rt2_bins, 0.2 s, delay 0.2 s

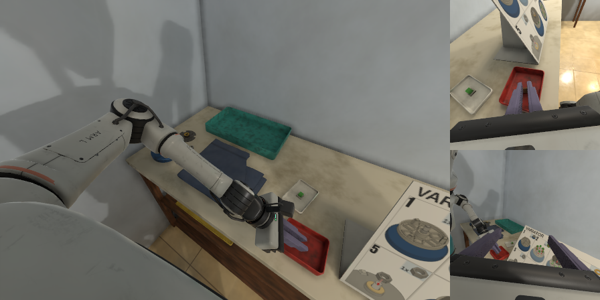R 207 -379 349, 84 53 -13, 53 -85 2, 128. L 361 -97 34, 16 -72 -67, -98 -22 0, 13. Base. Head 26 44. Camera 144 36 529, 65 31 -69, 44 -90 0

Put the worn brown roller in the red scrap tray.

0 128 128 128 128 128 128 0 128 128 128 128 128 128 204 128 128 128 128 128
